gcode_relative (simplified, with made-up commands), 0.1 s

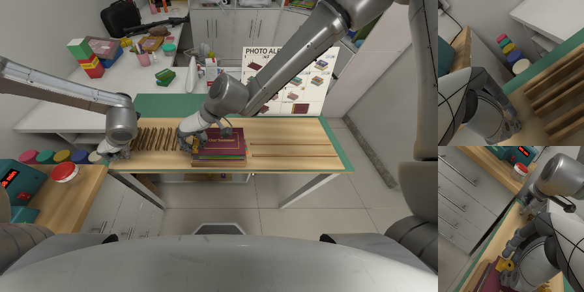R 418 86 113, 1 -1 -100, -2 100 -1, 19, tips 16 33 134, 26 68 135, 7 69 135, -11 45 67. L 431 385 24, 0 0 -100, 0 -100 0, 0, tips 17 -41 133, 18 -62 134, 7 -47 79, -11 -44 69. Base. Head 0 55. Camera 126 0 538, 57 0 -82, 0 -100 0

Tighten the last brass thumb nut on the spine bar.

T1 G91 G1 X0.2 Y-0.4 Z-0.4 A-0.1 B-0.1 C12.7 S19.9
T1 M100 (index) -1.0 -0.1 0.0
T2 G91 G1 X0.0 Y0.0 Z0.0 A0.0 B0.0 C0.0 S3.1
